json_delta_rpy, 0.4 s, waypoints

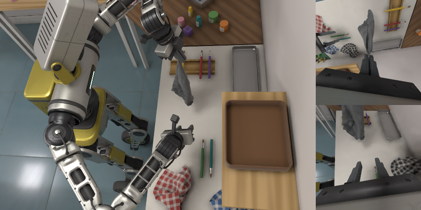R 432 -80 179, 20 66 -72, 97 -1 26, 39. L 428 109 388, 34 0 -94, 36 92 13, 2. Base. Camera 549 -502 1222, -20 44 -88, 98 10 -17

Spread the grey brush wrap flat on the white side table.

{"right": {"position": {"x": 0.2, "y": 0.0, "z": 0.1}, "rotation": {"roll": -0.1, "pitch": 0.0, "yaw": 0.0}}, "left": {"position": {"x": -2.6, "y": 0.5, "z": -0.2}, "rotation": {"roll": -4.8, "pitch": 0.4, "yaw": 12.5}, "grip": 0.04}}
